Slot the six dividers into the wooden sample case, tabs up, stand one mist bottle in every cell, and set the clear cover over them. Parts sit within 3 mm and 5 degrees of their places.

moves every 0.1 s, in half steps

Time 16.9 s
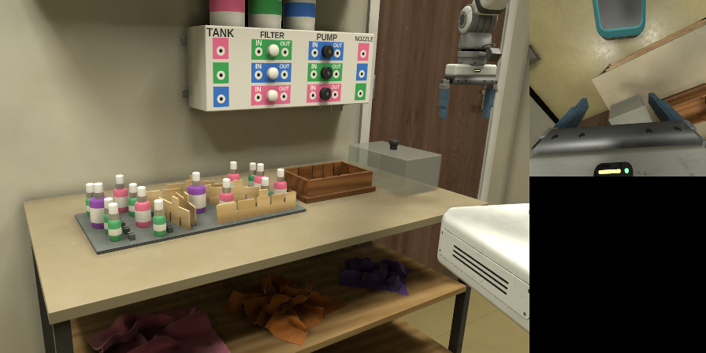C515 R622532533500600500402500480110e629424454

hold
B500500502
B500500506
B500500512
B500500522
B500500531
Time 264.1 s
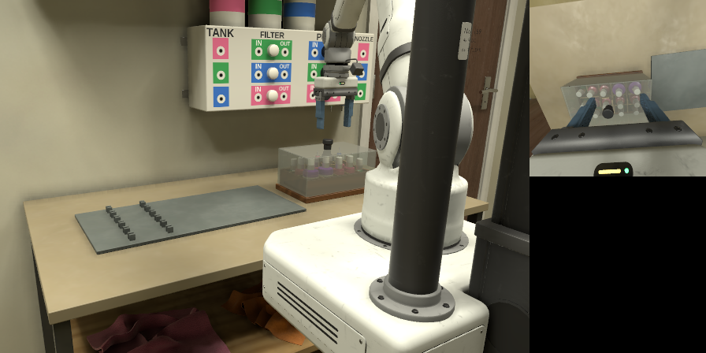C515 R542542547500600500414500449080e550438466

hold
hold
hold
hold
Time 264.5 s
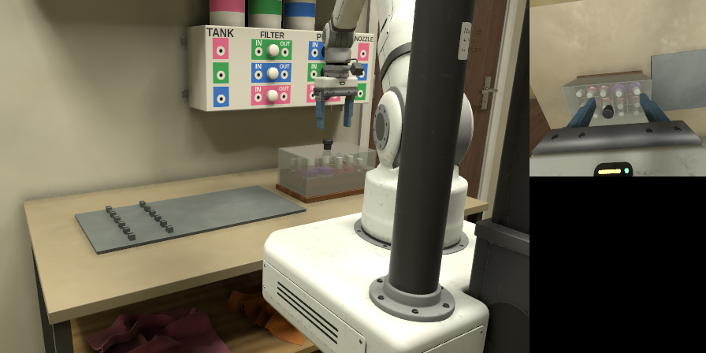C515 R542542547500600500414500449080e550438466

done
